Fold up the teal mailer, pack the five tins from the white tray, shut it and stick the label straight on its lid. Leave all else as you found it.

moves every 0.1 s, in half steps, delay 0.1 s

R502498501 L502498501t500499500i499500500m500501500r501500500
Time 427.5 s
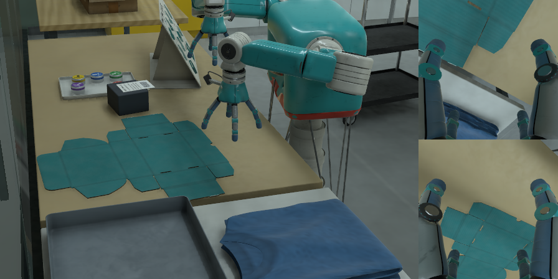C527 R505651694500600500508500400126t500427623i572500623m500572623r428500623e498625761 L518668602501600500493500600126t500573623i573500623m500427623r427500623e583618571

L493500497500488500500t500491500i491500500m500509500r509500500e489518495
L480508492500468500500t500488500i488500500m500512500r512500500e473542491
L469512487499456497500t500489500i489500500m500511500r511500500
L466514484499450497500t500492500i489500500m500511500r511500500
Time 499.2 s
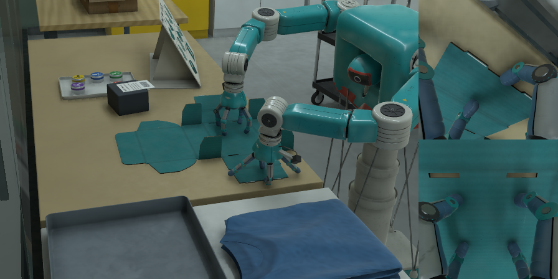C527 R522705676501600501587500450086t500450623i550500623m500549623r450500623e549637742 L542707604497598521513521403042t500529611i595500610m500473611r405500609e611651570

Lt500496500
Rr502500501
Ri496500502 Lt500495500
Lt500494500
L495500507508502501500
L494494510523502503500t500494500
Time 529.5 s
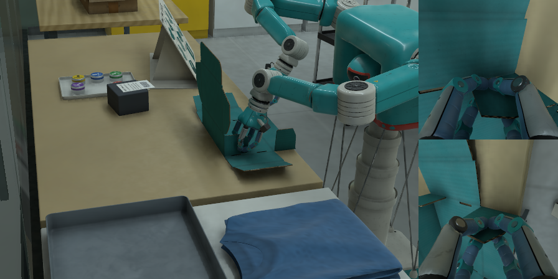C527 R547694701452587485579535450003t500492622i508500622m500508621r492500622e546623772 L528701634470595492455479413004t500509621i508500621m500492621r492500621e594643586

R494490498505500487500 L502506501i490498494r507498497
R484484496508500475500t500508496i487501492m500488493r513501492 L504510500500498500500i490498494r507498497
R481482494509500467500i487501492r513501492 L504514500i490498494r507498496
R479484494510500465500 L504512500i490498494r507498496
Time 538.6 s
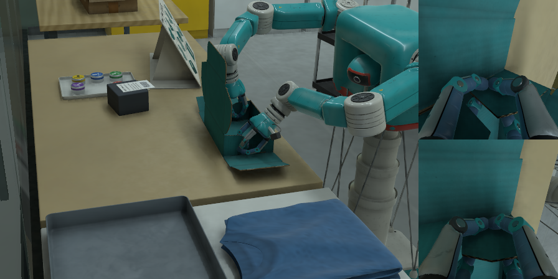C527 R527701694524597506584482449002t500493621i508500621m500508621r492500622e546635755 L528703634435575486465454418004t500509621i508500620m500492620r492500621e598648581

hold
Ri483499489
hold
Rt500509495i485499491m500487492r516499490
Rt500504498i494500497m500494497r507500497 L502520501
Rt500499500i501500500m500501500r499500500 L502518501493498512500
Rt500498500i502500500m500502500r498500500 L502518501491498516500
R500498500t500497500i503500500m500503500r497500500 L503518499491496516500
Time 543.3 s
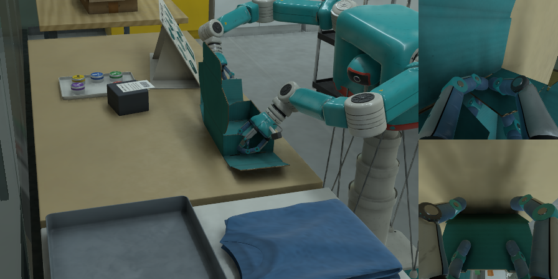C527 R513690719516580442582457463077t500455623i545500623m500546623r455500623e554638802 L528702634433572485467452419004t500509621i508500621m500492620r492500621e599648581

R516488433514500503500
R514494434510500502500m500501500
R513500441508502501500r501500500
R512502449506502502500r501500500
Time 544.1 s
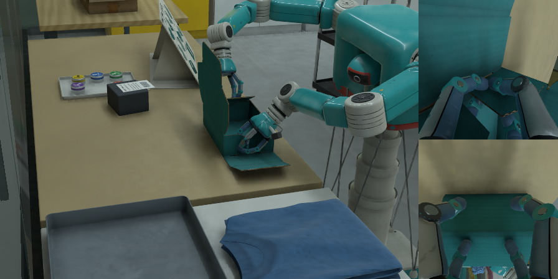C527 R518689697512588453584466457074t500455623i545500623m500543622r457500623e547633784 L528702634432572485467452419004t500509621i508500621m500492620r492500621e599648581

R504516491512500503500r498500500
R501502498508500501500
R500484500508500501500
R501474498510500502500
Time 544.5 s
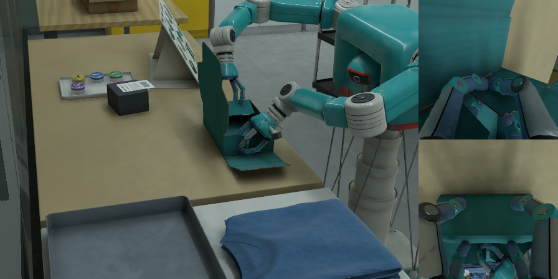C527 R519691694510591460584470455078t500455623i545500623m500547623r454500623e546632779 L528702634432572485467452419004t500509621i508500621m500492620r492500621e599648581

R504476484508500501500r500500501
R508486471508500501500r501500500
R505504472514500503500m500499500r501500500
R504522480524500505500
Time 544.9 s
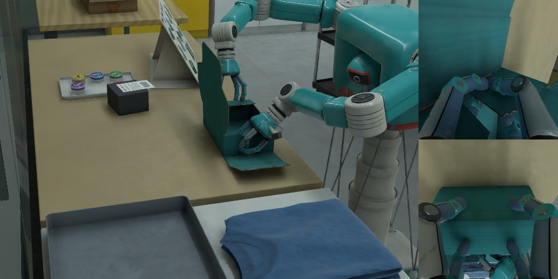C527 R520687691509593465584474453078t500455623i545500623m500547623r454500623e546629775 L528702634432572485467452419004t500509621i508500621m500492620r492500621e599648581

R502532490531500508500
R501534498536500508500m500499500
R500530506534500507500
R497526514532500507500
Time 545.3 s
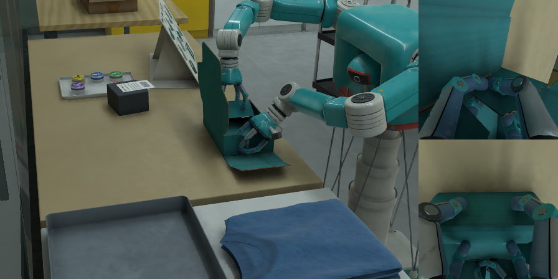C527 R520693689504599485586489449077t500455623i545500623m500546623r455500623e545627763 L528702634432572485467452419004t500509621i508500621m500492620r492500621e599648581

R494522521526500506500
R494518526517500505500
R494512526514500503500r502500501
R495504524510500502500m500499500
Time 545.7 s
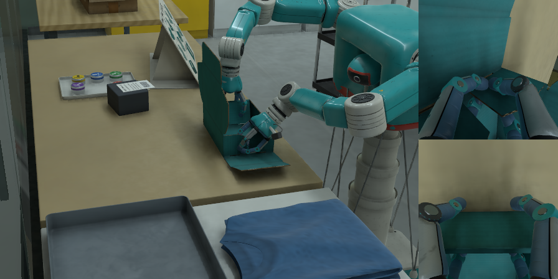C527 R519698693499600503586503449077t500455623i545500623m500546623r454500623e546627757 L528702634432572485467452419004t500509621i508500621m500492620r492500621e599648581

R496502516506500500500
Rr504500500
Rm500497500r505500500
Rm500496500
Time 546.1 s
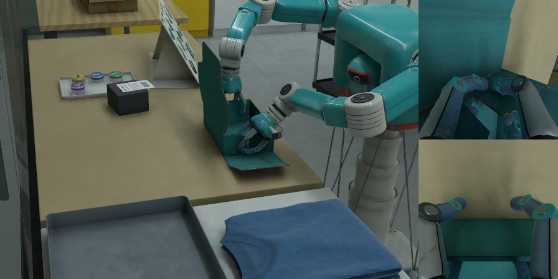C527 R519698695498600507586505449079t500455623i545500623m500547623r453500623e546626756 L528702634432572484467452419004t500509621i508500621m500492620r492500621e599649581

R495502507502502501500t500504500i496500500m500499500r501500500
R495502507501502513500t500512500i488500500
R494502504499502528500t500512500i488500500m500500501r501500500
R493500501499502534500m500499500
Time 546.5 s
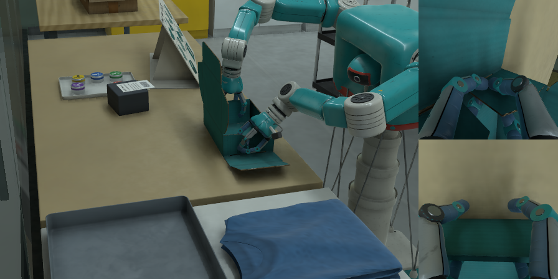C527 R519698695492599507585511449073t500463623i539500623m500549623r452500623e546625757 L528702634432572484467452419004t500509621i508500621m500492620r492500621e599649581

R494500500496502535500t500501499i495500498m500488499r511500499
R492500499496502535500t500508497i485500495m500473496r524500496
R491500501496502535500t500516493i474500488m500461490r535500490
R490500504496504535500t500517493i476500489m500461489r532500489
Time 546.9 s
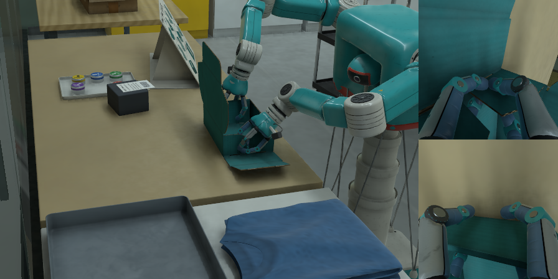C527 R517698694467594504580530448060t500471621i526500620m500545622r463500622e546621758 L528702634432572484467452419004t500509621i508500621m500492620r492500621e599649581

R490502509498504536500t500506497i491500496m500474493r516500495
R487506510498504536500t500498501i498500500m500484496r507500498e503492488
R485508509499504534500t500492504i505500503m500493500r497500502
R483516510501504524500t500490504i509500504m500499501r491500503
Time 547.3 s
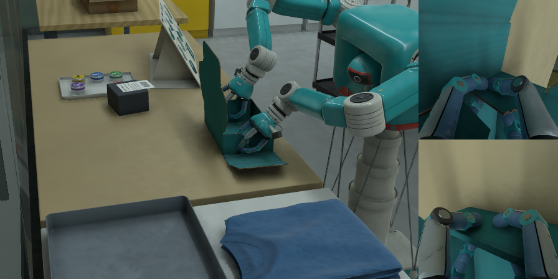C527 R516697693444583501569547445039t500479618i518500617m500532620r478500619e547619757 L528702635432572484468451419003t500509621i509500621m500492620r492500621e598649582

R484524513505504515500i507500503m500498501r492500503
R488528514t500497501i503500501m500495501r496500501
R498498499500500500500t500505498i493500497m500486498r507500498 L498500499500500500500
Rt500507497i490500496m500483497r510500496
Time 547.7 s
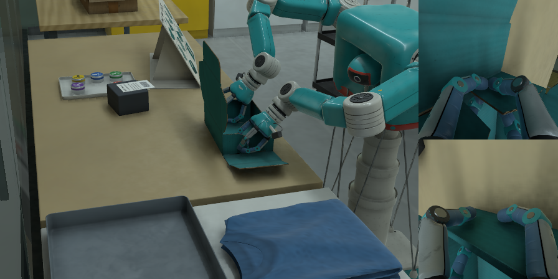C527 R515699692437578501564552444051t500471621i524500620m500536621r471500621e547620754 L528702635433573484467452419003t500509621i509500621m500492620r492500621e598649582

R499494502i492500497r509500497
Rt500502499r504500499
hold
R499498502t500499501i496500498m500489497r499500500
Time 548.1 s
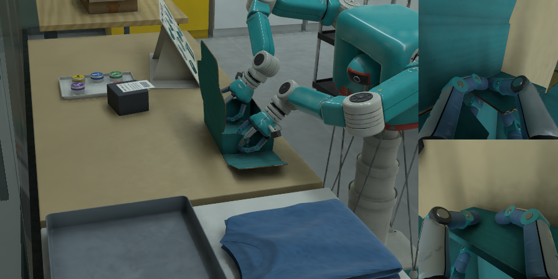C527 R515699692438579500565551444042t500477619i521500619m500532622r478500619e547620755 L527702635434573485467453419003t500509621i509500621m500492620r492500621e598648582

R497508507504502502500t500497501i499500499m500493498r496500501
R496520516507504503500t500496502i501500500m500495499r494500502
R495520517507504503500t500496501i501500500m500495499r494500502
R495520517t500499500i499500500m500493499r499500500
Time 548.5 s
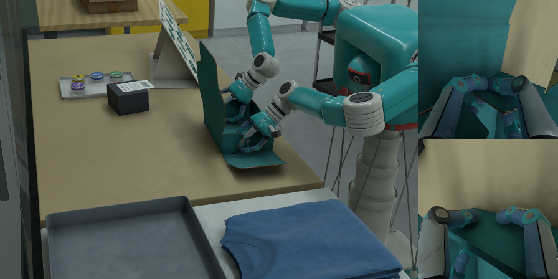C527 R514699692437578501564553444045t500474620i522500619m500532621r474500620e547621755 L527702635433573485467452419003t500509621i509500621m500492620r491500622e598648582

R499498502500500500500t500503499i495500499m500490499r505500499 L499498502500500500500
R500498500r505500498
Rm500489498
Lt500495497
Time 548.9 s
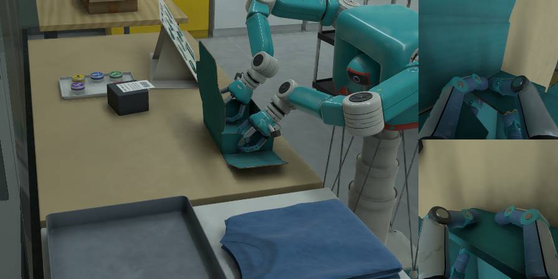C527 R514699693438578500565551444043t500476620i521500619m500531621r477500619e547621756 L527702635434573485466453419003t500509621i509500621m500492620r492500621e598648582

hold
Rt500499500i498500499m500492498r498500501
Rt500497501i501500500m500495499r495500502
R500508506505504504500t500496501i503500500m500497499r494500502
R499518513507506505500t500497501i502500500
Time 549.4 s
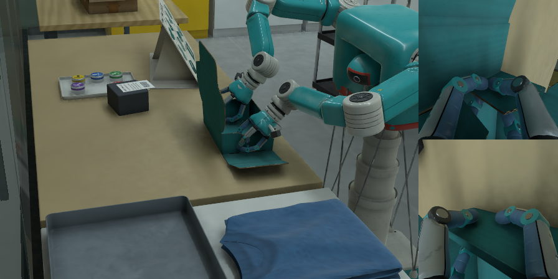C527 R514699693438578500565552444044t500474620i522500620m500532621r475500620e547621755 L527702635433573485466453419003t500509621i509500621m500492620r492500621e598648582

R498520514t500501500i499500499m500493499r501500500
R498520514506504502500t500506498i492500497m500487497r508500497
Rt500508497i489500496m500484496r512500496
Rt500505498i492500497r509500497
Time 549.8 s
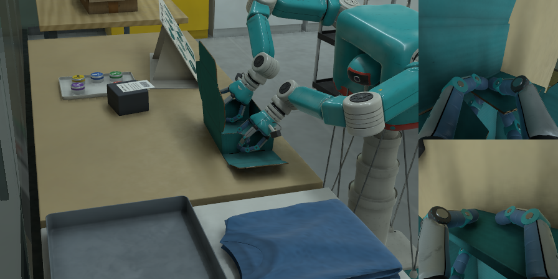C527 R514700693437578502564553444042t500476619i520500618m500532620r477500619e547621755 L527702635433573485466453419003t500509621i509500621m500492620r492500621e598648582

Rt500499500i497500499m500489498r502500499
Rt500495502i501500501m500494500r498500501
R500516511 Lt500493497i488500493m500511494r513500492
R502506512t500499501i499500500m500492499r500500501 L500504500497498503500t500492495i485500491m500514492r515500490
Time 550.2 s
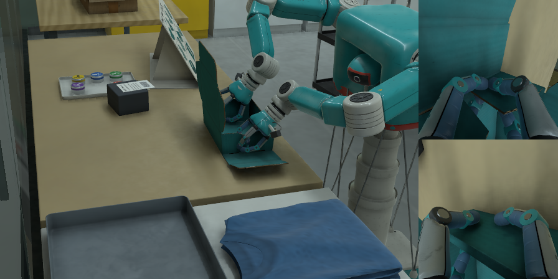C527 R514700693438578502564553444041t500476619i520500619m500531620r477500619e547621755 L527702635433573485466453419003t500509621i509500621m500492620r492500621e598648582

R500498500500500500500t500501500i498500499r501500500 L500498500500500500500r516500490
R498500499m500491498r502500499 L500498500t500492495
hold
Rt500512497i487500496m500481494r512500496
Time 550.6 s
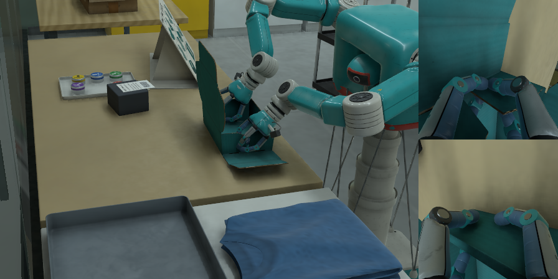C527 R514700693439579502565552444041t500476620i520500619m500530621r477500620e547621755 L527702635434573485466453419003t500508621i509500621m500492620r492500621e598648582

Ri487500495
hold
Rt500506498i487500494r511500495 Lt500493496i486500491m500513492r514500491
hold
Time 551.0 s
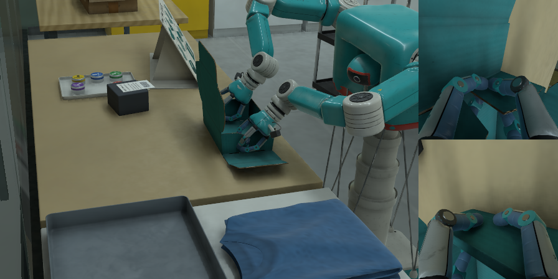C527 R514700693438579502565552444030t500482619i518500619m500526621r480500620e547621755 L527702635433573485466453419003t500508621i509500621m500492620r492500621e598648582

R503494503499500502500m500486495 L502506501496498505500
R506482507495496502500m500487495 L501518503494496510500i487500492m500512493
R506478507494494504500r509500496 L504522502493494512500
Rt500506497m500490496r507500497 L504524500
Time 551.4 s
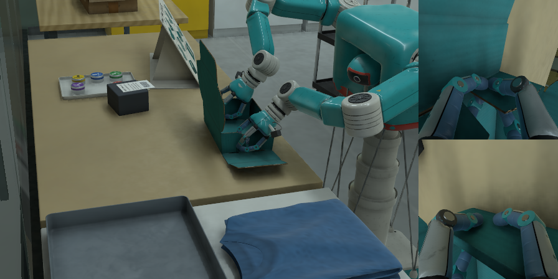C527 R515698694438579499565551444027t500482620i517500619m500523620r482500619e547620757 L527701636431570483469450419003t500509621i509500621m500492620r492500621e598649583

Lr513500492
R497492501499500502500i488499494r507499497 L503526497
Ri488499494r507499497
Ri488499493r507499497
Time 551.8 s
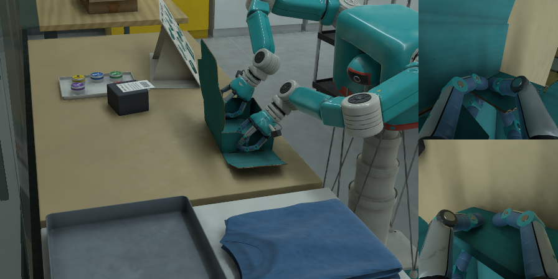C527 R515698694438579498566551444027t500483620i517500619m500523620r482500619e547620758 L527701636431571484469451419003t500509621i509500621m500492620r492500621e597649583

Ri488499493m501491496r507499497
Ri488499493m501491496r507499497
Ri488499493m501491496r507499497
Ri488498493m501491496r507498497 Lt500493496i488500493m500511494
Ri488498493m501491496r507498497
R497496501497498503500t500511494i480498488m501483492r514498493
R500502500t500512493i479498487m501481491r516498492
R501506503493496501500i479498486m501481491r516498491 L503524497
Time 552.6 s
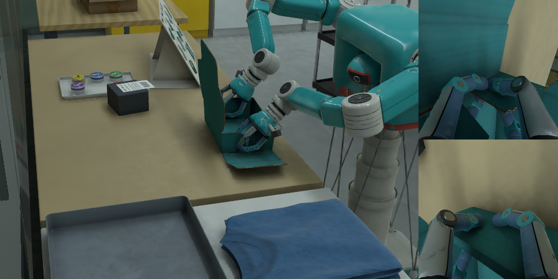C527 R515698694438579498566550444026t500483620i517500619m500522620r482500619e547620759 L527702636432571484468451419003t500509621i509500621m500492620r492500621e597649583

R501504503488490502500t500512493i479498486m501483491r516498491
R500502504485488500500i479498486m501484492r515498491
R500502504485486500500i480498487m501484492r515497491
R501502503487488501500t500509494i481497488m501486493r516497491
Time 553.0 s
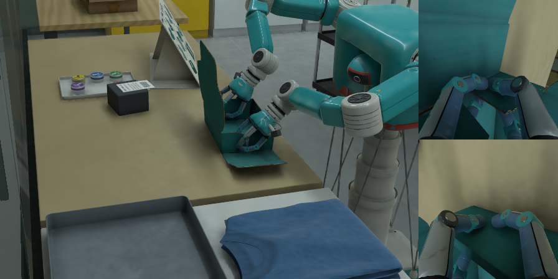C527 R515699695440579490569545444020t500486618i514500618m500519619r483500619e546621764 L527702636432571483468451419003t500509621i509500621m500492620r492500621e597649583

R503500499489490500500t500511495i480500489m500482490r518500490
R503498499492494499500
hold
R502500496m500481488r519500488
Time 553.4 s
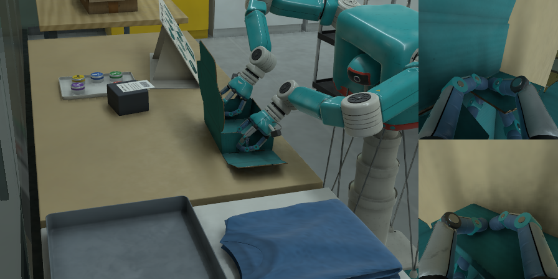C527 R515699695441578480573541446012t500490617i511500617m500515619r485500619e546622769 L527702636432571483469451419003t500509621i509500621m500492620r492500621e597649583

Ri480500488
hold
hold
R500502494510508502500t500507496i484500492m500486492r515500492e500492468 Lt500494496m500510494r512500492
R501504492520516504500t500505497i487500494m500489494r511500494
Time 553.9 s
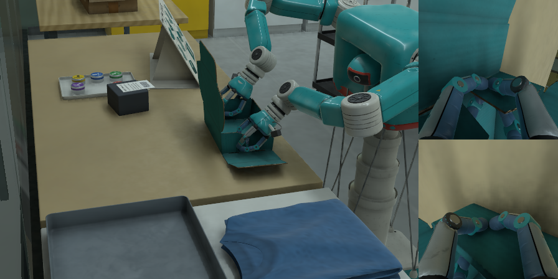C527 R515699695441578480573541445012t500490618i511500618m500515619r485500619e546622770 L527702636432571483469451419003t500509621i509500621m500492620r492500621e597649583

R501508492524520505500t500504498i490500495m500491495r509500495 Lt500494497i489500494r511500493
R500510494524520505500t500503499i491500496m500493497r507500497 Lm500510495
R500514494522520505500i493500496m500495497r505500497 Lm500509495
R500518494519520506500t500503498m500496498r504500498
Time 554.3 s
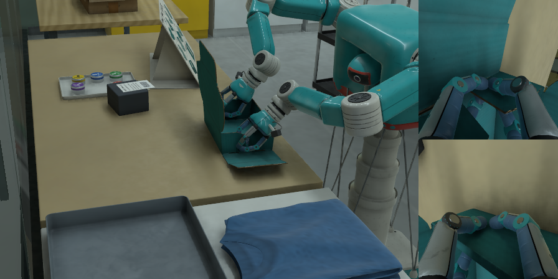C527 R515699695437578501565553445014t500488619i512500619m500515619r485500619e546621758 L527702636432571483469451419003t500509621i509500621m500492620r492500621e597649583

R500522496512514507500t500502498i494500496
Rt500502499i494500497m500497499r503500499
R501520498m500497500
hold
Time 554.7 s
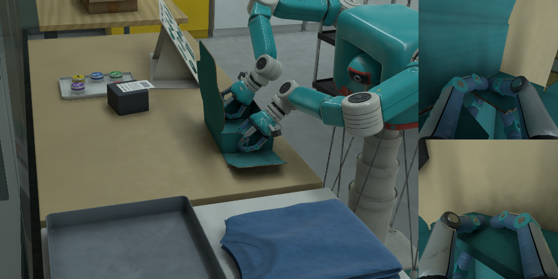C527 R515699695436576509560558445015t500487620i512500619m500516618r485500618e547622752 L527702636432571483469451419003t500509621i509500621m500492620r492500621e597649583

Ri495500498m500498500
hold
Lt500496498i492500496m500507497r508500496
R501518498500502500500 Lt500499499i497500499m500502499r503500499
R501518498497500501500 L505514498495498507500t500501500i501500500m500499500r499500500
R501518498497500501500 L517472500499500497500t500502500i502500500m500498500r498500500
Rt500502499r503500500 L528424505503502488500t500503500i504500500m500497500r497500500e501446487
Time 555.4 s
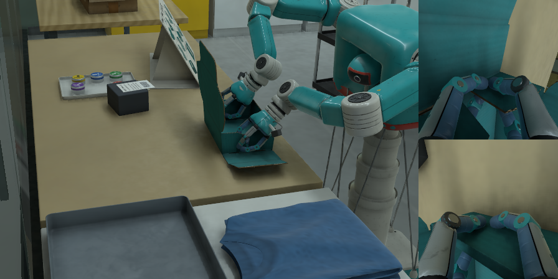C527 R515700694436576508561557445015t500487620i512500619m500516618r484500618e547622753 L528702636433573483468451419005t500510622i510500621m500491621r490500622e597649583

L528392501508502471500t500504500i504500500m500496500r496500500
L529400488513502453500t500510501i511500500m500489501r489500500
Rr503500499 L525434445517502447500t500510501i510500501m500489502r489500501
L522466403521502448500m500491502
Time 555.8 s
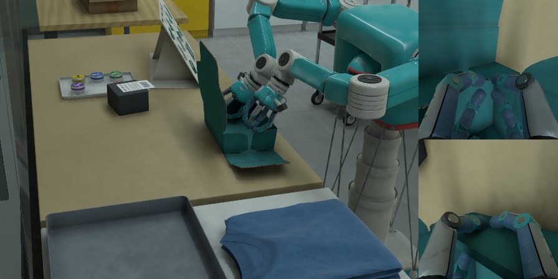C527 R515700694436577507561556445015t500487620i512500619m500516618r484500619e547622753 L535683634454588489456467416020t500517622i517500622m500484621r484500622e598636580

L521486379523502449500t500504501i504500501
L519496374523504453500m500497501
L520514376521504463500
L522534382519502473500
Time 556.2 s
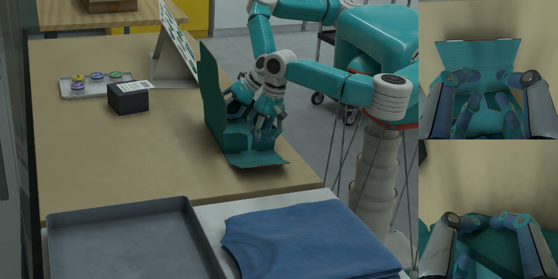C527 R515700694436577507561556445015t500487620i512500619m500516618r484500619e547622753 L540681609488599506448499414032t500523623i522500623m500478623r478500623e608632571

L524554389514502486500
L520566402512500498500
L513546441
L505514478502500501500
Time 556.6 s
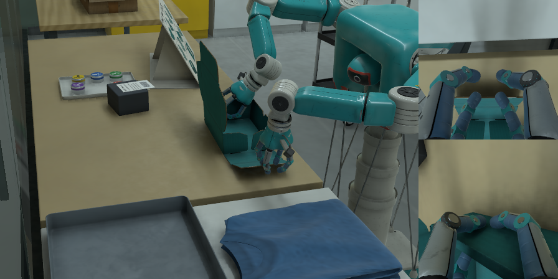C527 R515700694436577507561556445015t500487620i512500619m500516618r484500619e547622753 L546693587496599517449512415033t500523623i523500623m500477623r477500623e617637564

L498498499
hold
hold
hold
L503526503498500499500t500508500i509500500m500492500r491500500
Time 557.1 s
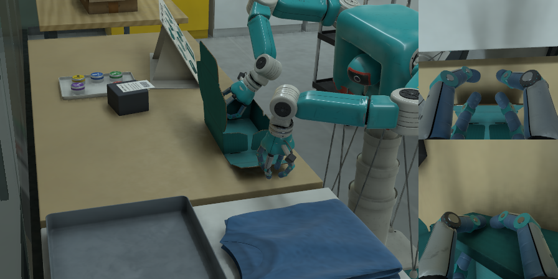C527 R515700694436577507561556445015t500487620i512500619m500516618r484500619e547622753 L546693586495598517448512415033t500523623i523500623m500477623r477500623e619638563

L505550509498498499500t500517500i517500500m500483500r483500500
L502546522504498502500t500520500i521500500m500479500r479500500
L496526537512500503500
L492506536522500505500i509500500
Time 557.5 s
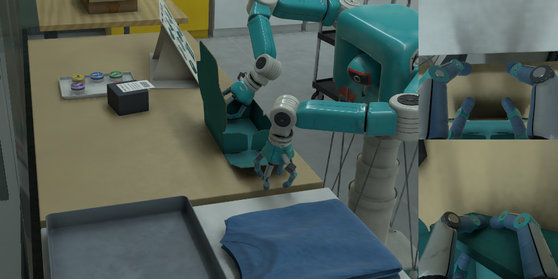C527 R515700694436577507561556445015t500487620i512500619m500516618r484500619e547622753 L546701590495598518449513415066t500541624i539500623m500461624r461500623e619642563

L493492527529500508500
L492482525533500509500
L493480527536500508500m500496500r497500500
L492476531536500508500m500495500
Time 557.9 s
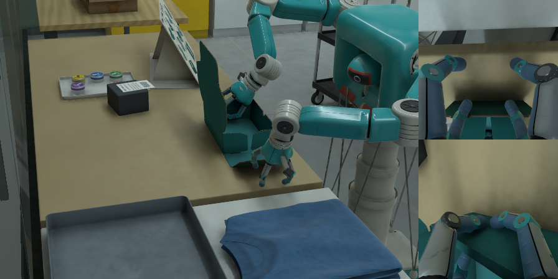C527 R515700694436577507561556445015t500487620i512500619m500516618r484500619e547622753 L545699596490592539448528419073t500544623i545500623m500458623r457500623e621645563

L491474533533500509500
L490470541527500509500m500495500r497500500
L489468547517500505500r499500500
L486466555m500498500
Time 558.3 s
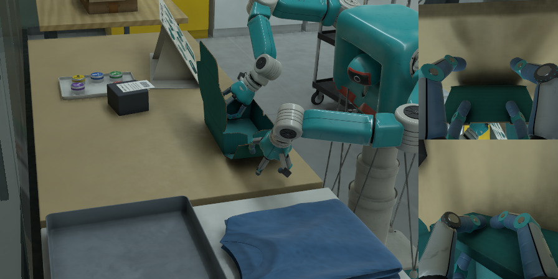C527 R515700694436577507561556445015t500487620i512500619m500516618r484500619e547622753 L543694604484580558446542427077t500545623i545500623m500454623r454500623e622648562

L483466558498500499500r501500500
L481474562488500497500
L482482564484500496500
L482488566486500497500m500499500
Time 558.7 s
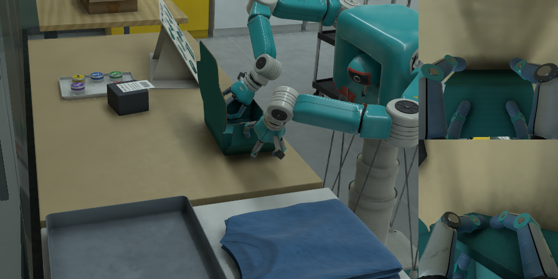C527 R515700694436577507561556445015t500487620i512500619m500516618r484500619e547622753 L540688616485582555446540426077t500545623i545500623m500454623r455500623e617646565

L482494564488500497500m500499500
L485500559m500499500
L486502550494500498500m500499500
L488508540493500497500m500500501
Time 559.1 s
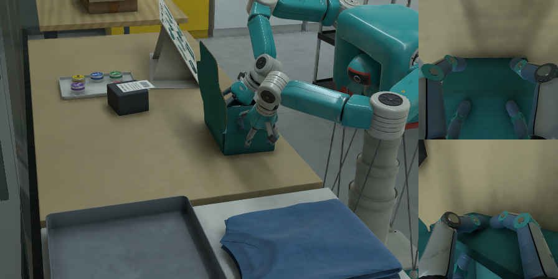C527 R515700694436577507561556445015t500487620i512500619m500516618r484500619e547622753 L536687629487586549446536423077t500545623i545500623m500454623r455500623e609644571

L490512535492498499500m500500501
L491518529490498498500m500499501
L494522521486500497500m500497501
L495516511488500497500m500496501
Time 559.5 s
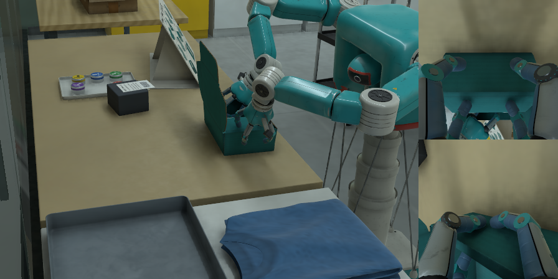C527 R515700694436577507561556445015t500487620i512500619m500516618r484500619e547622753 L535689635489589544447532421075t500545623i545500623m500456623r456500623e603644575

L498504504492498499500
L500490500490498498500
L499478502490500498500
L496476516492500499500
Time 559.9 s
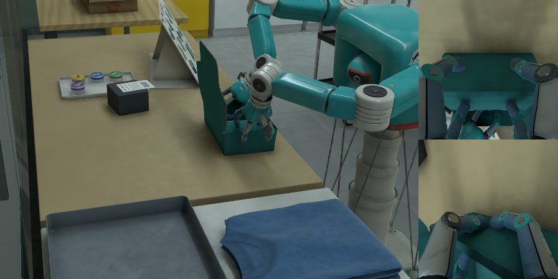C527 R515700694436577507561556445015t500487620i512500619m500516618r484500619e547622753 L535688636490592538448528419078t500545623i545500623m500453623r455500623e601642577

L491486529492500499500m500501501
L491504529484500496500
L492522519476500495500
L497532507469500492500
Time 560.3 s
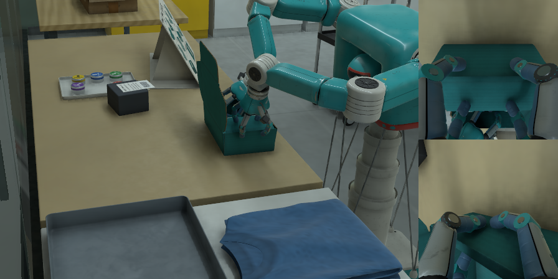C527 R515700694436577507561556445015t500487620i512500619m500516618r484500619e547622753 L533688641492595529448521417077t500545623i545500623m500455624r455500623e597639582

L499534502465498490500m500501500
L500530494464498492500
L502526486468500493500
L503522477474500494500m500501499
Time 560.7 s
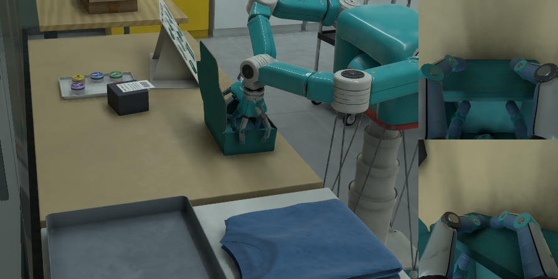C527 R515700694436577507561556445015t500487620i512500619m500516618r484500619e547622753 L533694640498600505449504414077t500545623i545500623m500454624r455500623e590637591

L504520474483500495500
L506512474486500497500m500502499
L505506476490500498500m500502500
L502500484
